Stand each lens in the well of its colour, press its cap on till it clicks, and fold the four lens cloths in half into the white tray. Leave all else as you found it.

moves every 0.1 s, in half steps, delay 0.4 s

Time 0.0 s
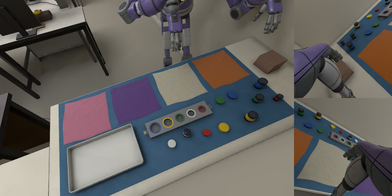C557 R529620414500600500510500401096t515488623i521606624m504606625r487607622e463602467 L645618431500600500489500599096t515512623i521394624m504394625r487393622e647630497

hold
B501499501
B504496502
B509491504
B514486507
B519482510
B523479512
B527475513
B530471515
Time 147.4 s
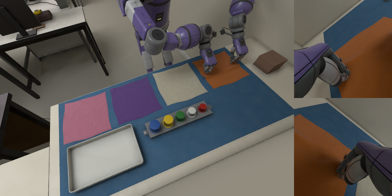C557 R578662397500600499534498406000t515540622i524548624m505547624r490544554e501601390 L621663412500600498466502594000t517459622i524451625m506457623r490458557e635585502

Rt500501500 Lt500506498i498494498m498493498r500485498
Rm500500499 Lr499491498
Rt501499501i500503501m501500500
Rt500487504i502518504m501510503r500497506
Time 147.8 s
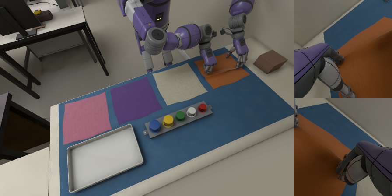C557 R578662397500600499534498406000t515538623i524550625m505549625r490542558e501601390 L621663412500600498466502594091t515506625i523400626m506400627r488411624e635585502

Rt500474504i501532504m501525505r499499531
Rt500461501i499543500m499545503r498524556
Rt501463497i497538496m497543499r498559553
Rt501474496i497524496r498564530
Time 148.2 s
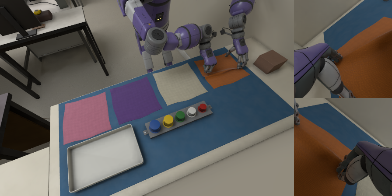C557 R578662397500600499534498406000t515538623i523550625m506549625r490542560e501601390 L621663412500600498466502594096t515512623i521394624m504394625r487394622e635585502

Ri498513496r499543506
Rm500507497
Rr500506499
Rm500503499r500503499
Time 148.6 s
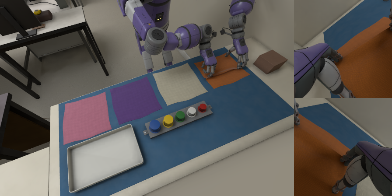C557 R578662397500600499534498406077t515500626i523593628m506591629r488562616e501601390 L621663412500600498466502594096t515512623i521394624m504394625r487394621e635585502

hold
hold
hold
hold
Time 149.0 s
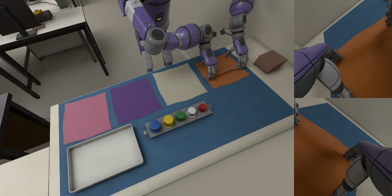C557 R578662397500600499534498406096t516488623i521606624m504605625r487605622e501601390 L621663412500600498466502594096t515512623i521394624m504394625r487394621e635585502

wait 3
R500500500495500497500 L499500502495500497500
R500500500491500495500 L499500502491500495500
R501500503489500495500 L498498504488500496500
R501500503488500496500 L499498502488500496500
hold
L500500500
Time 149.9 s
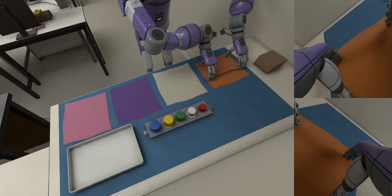C557 R578662396501600498534498406096t516488623i521606624m504606625r487607622e501601390 L621663412501600498466502594096t515512623i521394624m504394625r487394621e635585503

hold
hold
hold
R500502500 L500502500
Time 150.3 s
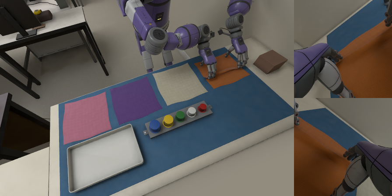C557 R578662396504599490534490406096t516488623i521606624m504606625r487607622e501601391 L621662413503599490466511594096t515512623i521394624m504394625r487394621e634584504

R500504500
R500504500 L500504500
R500504500 L500504500
R500504500 L500504500
R500504500 L500504500
hold
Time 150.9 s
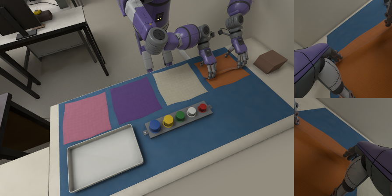C557 R578663396503599490534490406096t516488623i521606624m504606625r487607622e501601391 L621663412503599490466511594096t515512623i521394624m504394625r487394621e634584504

hold
hold
Rt499500500 L499502502498500499500
R498502504 L498502504
R496504507 L498504508
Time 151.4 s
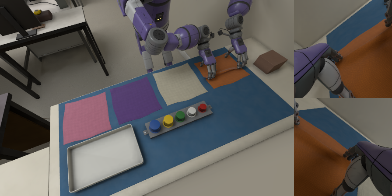C557 R578663396503599490534490406096t515488623i521606624m504606625r487607621e501602391 L621663412503599490466510594096t515512623i521394624m504394625r487394621e634585504

R496504512 L496504512
R495504515t499498499 L495504515
R493504519t500496499 L493506519
R492506521t500494498 L494506521t501503498
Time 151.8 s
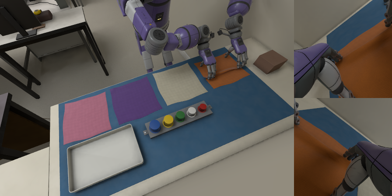C557 R578663397504599490534490406096t515489623i521606624m504606625r487607622e501602391 L621663413504599490467511594096t515512623i521394624m504394625r487394621e634585504

R492506521498500499500t500493497 L494506521
R494506520t500492497 L494506520t501506498
R494506520 L493506519t501508498
R495506515t501490497 L495506515t501507498
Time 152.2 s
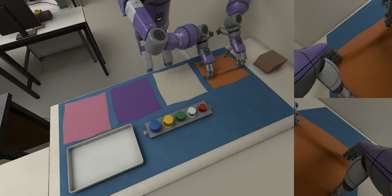C557 R577663399504599491534490406096t515492624i521606624m504606625r487607622e502602391 L620663415504599489467511594096t515508624i521394624m504394625r487394621e634584506

R495504511 L496506512
R496504507 Lt501505499
Rt501496499 Lt502504499
Rt501499500 Lt502503500
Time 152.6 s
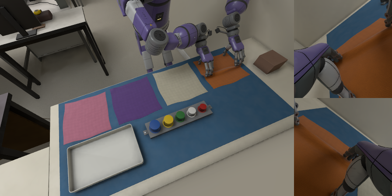C557 R576663402504599490533490406096t514491623i521606624m504606625r487607622e502603392 L619663418504599490467511594096t515507623i521394624m504394625r487394621e634582508

Rt501500500 Lt502502500
Rt501501500
Rt501502501
Rt501503501
Rt502503501
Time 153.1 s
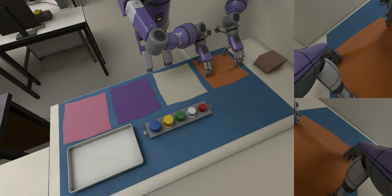C557 R575663403504599490533489406096t515489622i521606624m504606625r487607621e502603392 L618663419504599490467511594096t515506623i521394624m504394625r487394621e634582508

Lt502503500
hold
hold
Lt503503499
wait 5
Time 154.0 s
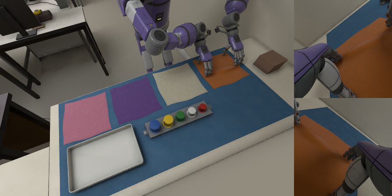C557 R575663404504599490534490406096t515490623i521606624m504606625r487607621e502603392 L618663419504599490467511594096t516505624i521394624m504394625r487394621e634582509

hold
hold
hold
hold
hold
hold
hold
hold
hold
Lt503503500
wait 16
Lt502503499
hold
hold
R501500498 L499502502500500500500
R501496498500500500500e496510503 L499496502
R501490498502500501500e495508502 L499490502500500500500
R501484498t499498500 L498482499502500501500t499503500
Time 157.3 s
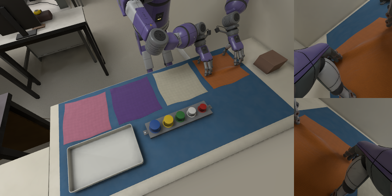C557 R575663404504599490534490406096t515490623i521606624m504606625r487607622e502603392 L618663419504599490467511594096t516505623i521394624m504394625r487394621e634581509

R502478496502500501500t498496500 L501476494504500502500t498504500
R503476495504500502500 L504474488504500502500t498504500
R505478485505500503500e501476489 L506480479505500503500t498502500
R508482475506500501500e499474488 L509488469505500503500
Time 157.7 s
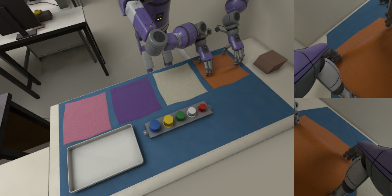C557 R575662404503600491534491406096t517492623i521606624m504606625r487607622e501604392 L618662420504599491467510594096t518508623i521394624m504394625r487394621e634581509

R511496470506500501500 L510498463505500503500
R510510471505500503500 L511508465506500501500
R507520481505500503500 L506518474506500501500
R503522490504500502500 L503522486
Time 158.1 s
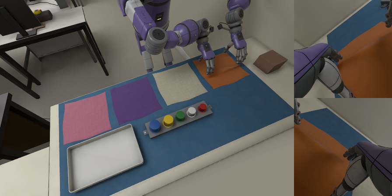C557 R576657402502600494534494406096t515488623i521606624m504606625r487607621e501601391 L619657417502600494467506594096t515512623i521394624m504394625r487394621e634580508

R500522496504500502500 L501522494502500501500
R501518498 L501520498502500501500
R500514500503500499500 L500516500502500501500
R500510500 L500512500
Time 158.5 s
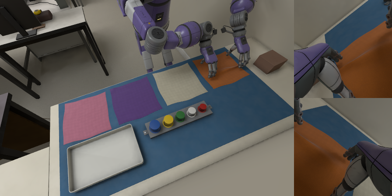C557 R578659397501600498534498406096t515488623i521606624m504606625r487607621e501599390 L621659411501600498467502594096t515512623i521394624m504394625r487394621e635585502

hold
hold
hold
R499502502
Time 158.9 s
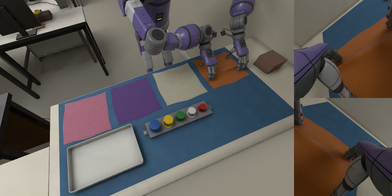C557 R578663397500600500534500406096t515488623i521606624m504606625r487607621e501601390 L621663410500600499467500594096t515512623i521394624m504394625r487394621e635587500

R499504502 L500504500
R500506500 L500506500
R501508498 L500508500
R500508500 L500508500
R500508500 L500508500502500501500
R500508500 L500506500
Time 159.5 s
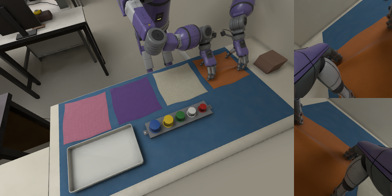C557 R577664397500600500534500406096t515488623i521606624m504606625r487607621e500602390 L621664410500600499466501594096t515512623i521394624m504394625r487394621e635587500

hold
hold
L500508500
Rm501500500
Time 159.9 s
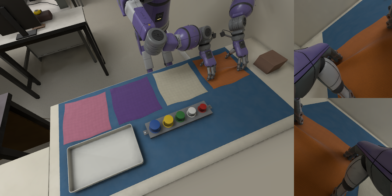C557 R578664397501600499534499406096t515488623i521606624m504606625r487607621e500602391 L621664410500600499467501594096t515512623i521394624m504393625r487394621e635588500

hold
Rm501500501
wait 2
R500508500502500501500 L499506502502500501500
R500506500 L501506503500500500500
R500506500502500501500 L502508501m500501501
hold
Lt500499500
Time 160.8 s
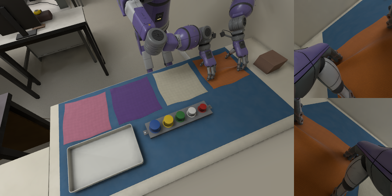C557 R578664397501600499534499406096t515488623i521606624m504606625r487607621e501602391 L621665410501600499466501594096t515513623i521394624m504393625r487394621e635588500

hold
hold
hold
R500508500t500504501i500495502m500496500r500495500 Lt500494502i500504501m500505500r500505500
Rt500508502i499490502m500497500r500491500 Lt500485504i500505502m500503501
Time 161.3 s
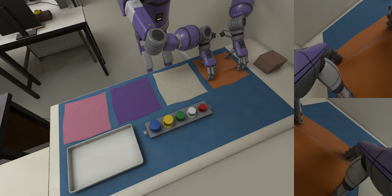C557 R578664397501600498534498406096t515488623i521606624m504606625r487607621e501602391 L621665410501600498467502594096t515513623i521394624m504394625r487394621e635588500

Rt500522504i499484503m500492500 Lt500474504i500510503m500507501r500505500
R501506498t501531505i499481502m500488501r500494500 Lt501469503i500511503m500509501
Rt501525504i500487501m500489501r500496500 Lm500508501
Rt501513502i500493500m500495501r500496500 L501508498t501479501i500505501
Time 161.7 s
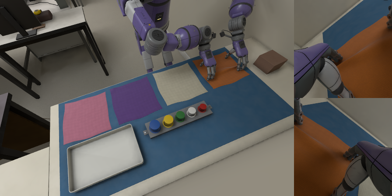C557 R578665397501600498534498406096t515488623i521604625m504606625r487604622e501602391 L621665410501600498467502594096t515513623i521396625m504394625r487397621e635588500

R500510496t501504500i500500499m500499500r500497500 Lt501487500i500501500r500502500
Rt501500500i500503499m500501500r500497500 Lt501494500i500498500m500501500
Rt501499499 L503508499t501498500i500496499r500502500
Rt501499499m500501500r500498500 Lt501499500i500495499r500502500
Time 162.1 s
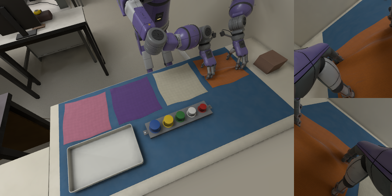C557 R578664397501600500534499406074t514503627i520588627m504597626r487596621e501602391 L620664411500600499467501594080t514497626i521405627m504399626r487400621e635588500

Rt501498499i500502500 Lt501500500r500502500
Rt501503500i500499500m500499500r500498500 Lt501495500i500501500m500501500
Rt501508501i500496500m500498500r500498500 Lt501485500i500508501m500504500
R498506499t501506501i500497500r500498500 Lt502473498i500514502m500508500r500501500
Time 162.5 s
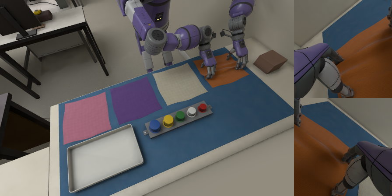C557 R578664397501600500534500406077t514501626i520590626m504596625r487593621e501602391 L621664410500600499467501594079t514496625i521404627m504400626r487402621e635588500

Rt501504500m500499500 Lt502474498i500512501r500502500
Rt500502500i500501500r500499500 L501506498498500499500t502479498i500508500m500506500r500503500
Rt500501500r500499500 Lt501490498i500508498m500506499r500508500
Rt500501500r500498500 Lt500499499i500507498m500507499r500512500
Rt501500500 Lt499502500i500505498r500511500
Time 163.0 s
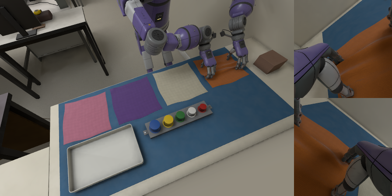C557 R578664397501600500534499406077t514500625i520589626m504596625r487590621e501602391 L621664410500600499467501594077t514496625i520406627m504401626r487403621e635587500

Rr500499500 Li500503499m500505500r500509500
Ri500502500 Li500502500m500504501r500506500
Lt500503501r500505500
Rt500505500i500500499 Lt500504501m500502500r500502500
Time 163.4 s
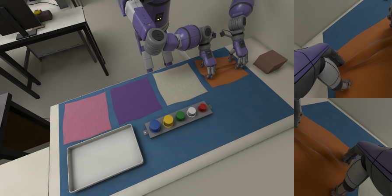C557 R578664397501600500534499406076t515500625i520588626m504595625r487589621e501602391 L621664410501600498467502594046t516475623i520416626m504412625r487412621e635588500

Rt501515501i500494500m500496501 Lt499509501i501497500m500499500r500496501
R501508498t501526499i500487499m500492500 Lt499517501i501492500m500494500r500490500
Rt502531498i500485499m500490500r500498500 Lt499521501i500491500m500492500r500488500
R499508497i500489499m500490500r500497500 Lt500521500
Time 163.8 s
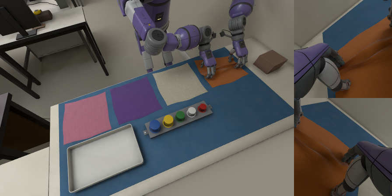C557 R578664397501600499534499406077t515500625i520588626m504595625r488588621e501602391 L621664410501600498467502594043t516476623i520419625m504416625r487421621e635588500

R500506496t502520497i500493499m500491499r500492500 Lt500519500
Rt501513498i500495500m500490500r500488500 Lt501516499
Rt500503499m500490500r500487500 Lt501514499r500499500
Rt500498500r500490500 Lt501511498
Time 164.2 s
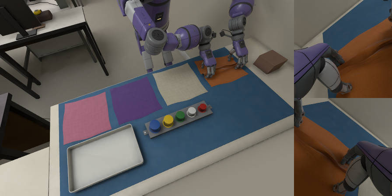C557 R578664397500600500534500406054t514512625i520574625m504588625r488587621e501602391 L621664410501600498467502594061t515487625i521411626m504411625r487411622e635588500

Rt500497501m500492500r500493500 Lt501500500i500501500m500501500r500503500
R498506504500500500500t499497501r500496500 L501506503t500485501i500506500m500504500r500505500
Rt499497501r500497500 Lt501473500i500512500m500508500
Rm500496500r500498500 Lt501467498i500514499m500509499
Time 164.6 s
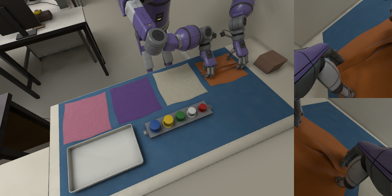C557 R578664396501600499534499406034t516526623i520569625m504582625r488575622e501602391 L621664410501600498467502594074t515499625i521410626m504409625r487409622e635588500

Rm500497500r500498500 Lt501472498m500508499r500503500
Rr500498500 Lt501482498m500507499r500508500
Li500504500m500508500r500512500
L502506496t501495499i500502500r500511500
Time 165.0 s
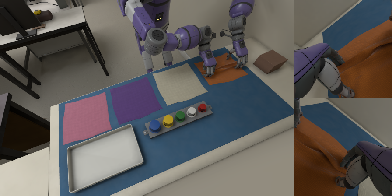C557 R578664397501600498534498406031t516526623i520568625m504576625r488568621e501602391 L620664410501600499467501594064t515495625i521418626m504413625r487413622e635587500

Lt501497500m500504501r500508500
Lm500503501r500505500
Lt501498500
Lr500502500
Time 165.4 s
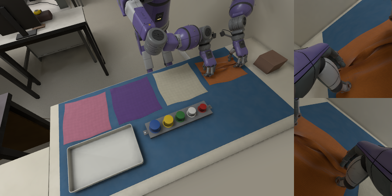C557 R578664396501600499534498406031t516526624i520568625m504575625r488566621e501602391 L621664411501600499467501594041t515481624i521426625m504423624r487423622e635587500

Lr500502500
hold
Rt499491502i501505502m500502501r500505502 Lt500502501i500495502m500496501r500496501
R499508502502500501500t499477503i501517503m500516502r500519503 L500506500502500501500t500515502i500485503m500483502r500480502
Rt499465500i500532500m500527501r500530502 Lt500526500i500475501m500473501r500469501
Rt500463498i500533497m500527500r500527500 Lt501529498i500473498m500473500r500471499
Rt500462494m500522497r500520498 Lt501523495i501472494m500474497r500481498
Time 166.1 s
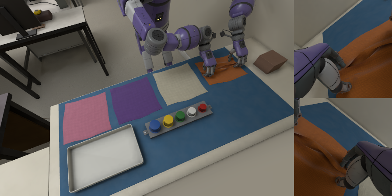C557 R578664396501600499534498406031t516526624i520568625m504575625r488566621e501602391 L621664410501600498467502594041t515482624i521427625m504426625r487431622e635588500

R498510504t500469492m500511498r500513497 Lt501515495m500475497
Rt500483493m499509498 Lt500504499i500494498m499479496r500497499
Rt500501500i501503499 Lt500498501i500501500m499489497
Rt500508503m499505499 Lt499495502i500502501m499496499
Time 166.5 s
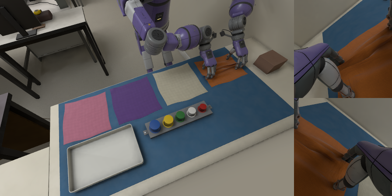C557 R578664396501600499534499406076t515507627i521598626m504599627r487594624e501602391 L620664410501600499467501594083t515504625i521403627m504409626r487402623e635587500

Rt500509504 Lm500507502
R498506499 Lt500495502m500510503
Rt500503501m499501500 Lm500509502
Rt500503501i501500500m499500501 L500504500t500496501m500507501
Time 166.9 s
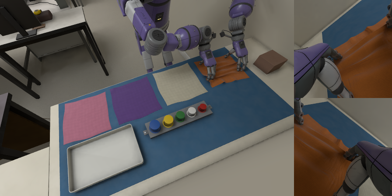C557 R578665397501600499534499406096t515479619i521606624m504608624r487606622e501602391 L621665410501600499467501594096t515517621i521393624m504383623r487394622e635588500

Rt500503501i500499500m499499501 L500506500m501507501
hold
Rt500504501m499498501 Lm501506501
Rm499497501 Lm500507502
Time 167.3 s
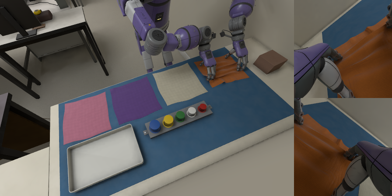C557 R578665397501600499534499406096t515486622i521607624m504610624r487607622e501602391 L621665410501600499467501594096t515513623i521394624m504388624r487393622e635588500

R499506497
Rt500504501m499496501 Lm500507502
Rm499496501 Lm501507502
Rt500504501m499495501 L499508502m501508501
Rt500504501 Lt500496501
Rt500504501m500495501 L499506502
Rt500505501m500494501
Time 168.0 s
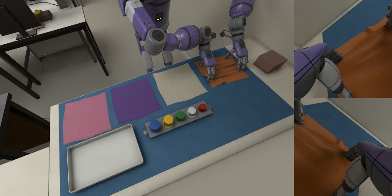C557 R578665397501600499534499406096t515487623i521606624m504609625r487607622e501602391 L621665410501600498467502594096t515512623i521394624m504392625r487393622e635588500

Lt500495501
Rt500505502i500499500m499494502
Rt500505502i500498501m499493502 Lt501496501m500507502
Rt500506501i500497501
Ri500500501
Ri500502500 Lt500499500
Rt500503500m499492501 Lm500506501
Rt500501500
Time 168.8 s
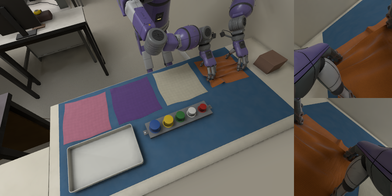C557 R578665397501600499534498406096t515489623i521605624m504608625r487607621e501602391 L621665410501600499467502594096t515510623i521394624m504394625r487393622e635588500

hold
Lt501499500
hold
Rm500492501 Lm500505501
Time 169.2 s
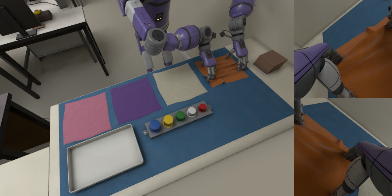C557 R578665397501600499534498406096t515492623i521605624m504608625r487607622e501602391 L621664410501600498467502594096t515509623i521394624m504394626r487393622e635588500

R499506502504500502500
R500502500509500505500 L501504503509498505500
R498500499513502505500 L500502500512498506500
R499504497t500498500 L501504498512500504500t500502500
R498506499505500503500t500497500i500502499m499492502 Lt499503500m500505500
R498508499t500497500m499493502 L503508499t499503500
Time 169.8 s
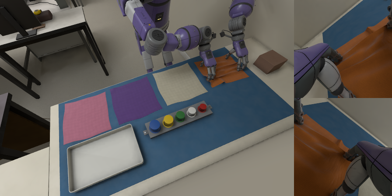C557 R578665396501600499534499406096t515491623i521604625m504607625r487607622e501602391 L621664410501600498467502594096t516509623i521394624m504394626r487393622e635588500

R499508497t500498500i500503499 L505508496
R499506493 L506506492m499503501
R500508491m499495502 L509506491m499501501
R499508488m499497501 L510506489m499499501
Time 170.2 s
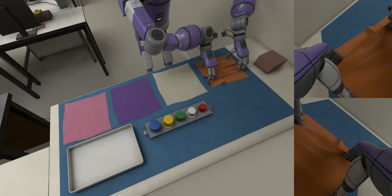C557 R578664396499600503534503406096t515489623i521603625m504606625r487607621e500601390 L621664409499600503467497594096t515511623i521394624m504395625r487393622e635588498

R500508487i501502499m499499501 L514508487m499496501
R499508484m499501500 L514508485m498492501
R500508482m498504500 L515508483m498489500
R498508481i501505498m498507500 L514506485m497485499
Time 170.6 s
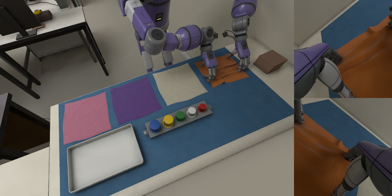C557 R578664395499600503534503406096t515487623i521605624m504601626r487607621e500601390 L622664408499600503467497594096t515512623i521394624m505401625r487393622e635589497

R499506484i500506498m498509500 L512508486m497483499
R498506486i500507497m498511499 L511506488m497483498
R497506487m497512499 L510506489m497485498
R499506488i500501500m497512499 Lm497487497
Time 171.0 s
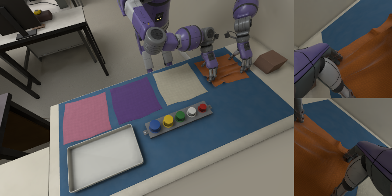C557 R579664393499600504535504406096t515487623i521602625m505597626r487607621e500600390 L624663405499600503467497594096t515512623i521394624m505404626r487393622e635590495

Ri500501500m497512499 L505504496m498493498
R499506493m498512498 Lm499496498
Rm498512498 L502502496m500500499
Lm500503500
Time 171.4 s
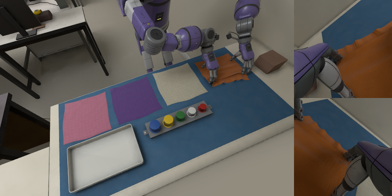C557 R579663391499600504535504406096t515488623i521605624m504602626r487607621e499600389 L625664403499600504467496594096t515512623i521394624m503390625r487393622e635591494

Rm499509498 Lm501504501
Rm499508498 Lm502506502
Lm502507502
Rm500505498 Li500499500m502507502
